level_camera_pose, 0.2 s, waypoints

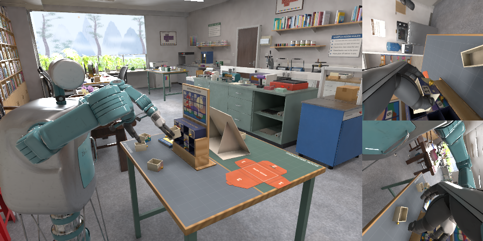R -227 399 1007, 37 91 20, -48 0 88, 68, tips 15 5 125, 21 88 125, 4 88 126. L -77 439 1150, 56 80 23, -37 -1 93, 48, tips 15 -15 124, 21 -78 125, 4 -78 125. Base. Camera 628, -1 30 95, 100 3 0
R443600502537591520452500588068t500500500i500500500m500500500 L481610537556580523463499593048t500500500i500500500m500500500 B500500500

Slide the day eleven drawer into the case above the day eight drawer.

L486609538558579521467499594033t501481497i500512498m500508498
